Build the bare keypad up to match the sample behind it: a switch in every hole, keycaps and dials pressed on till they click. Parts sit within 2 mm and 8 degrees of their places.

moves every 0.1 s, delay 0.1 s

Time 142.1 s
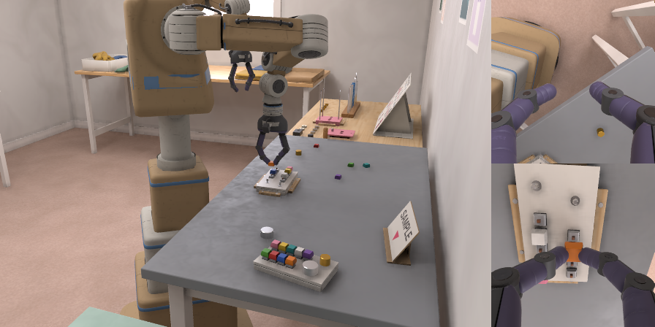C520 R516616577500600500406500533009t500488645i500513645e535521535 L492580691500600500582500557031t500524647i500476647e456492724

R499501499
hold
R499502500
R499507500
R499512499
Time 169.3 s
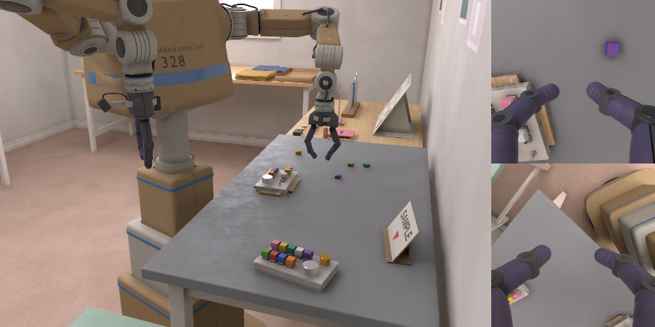C520 R442580481500600500462500593042t500470646i500529646e396492462 L558615586499600500590501457026t500521646i500479647e560517632

L523510501500502499500
L514509501
L508507501
hold
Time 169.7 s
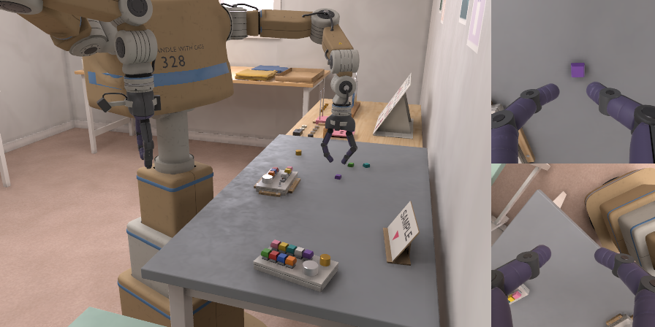C520 R442580481500600500462500593042t500470646i500529646e396492462 L570619587499600500589501454026t500521646i500479647e560519631

hold
hold
L499511500500501500500
L499521499
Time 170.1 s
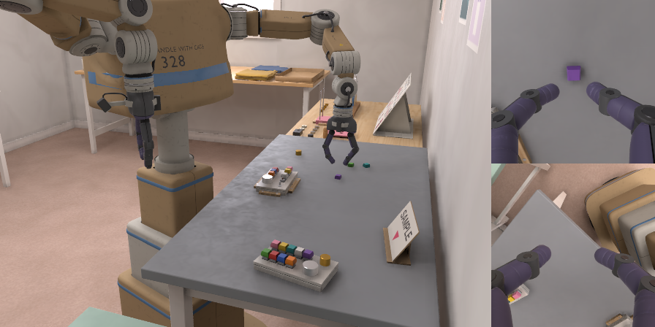C520 R442580481500600500462500593042t500470646i500529646e396492462 L571619587500600500589500454026t500521646i500479647e560520630

L499524499
L499522500
L499517500499501499500
L499512500
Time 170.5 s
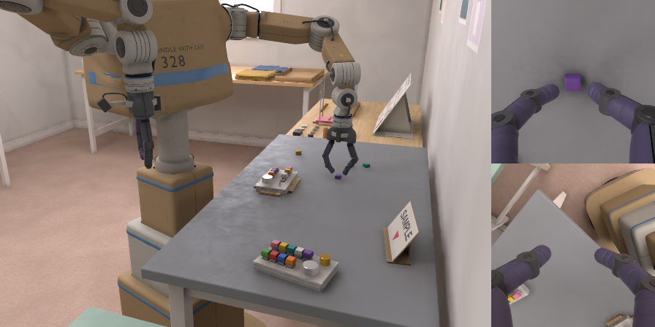C520 R442580481500600500462500593042t500470646i500529646e396492462 L571628586500600500588501453026t500521646i500479647e559526627

hold
L500502500
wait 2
L500501501500499500500t500495500i500505500
hold
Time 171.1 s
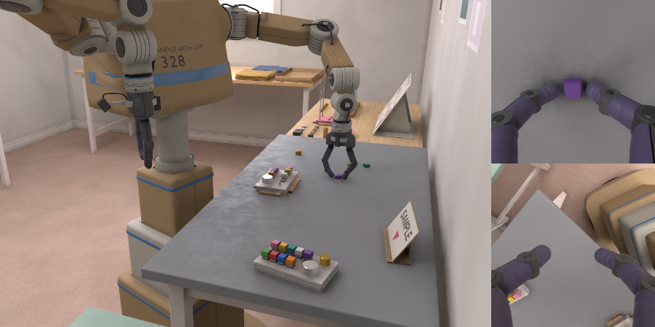C520 R442580481500600500462500593042t500470646i500529646e396492462 L571631586500600500588500452025t500521646i500479647e559527627

Lt500495500i500505500
Lt500495500i500505500
Lt500495500i500505500
L499501501t500497500i500502500
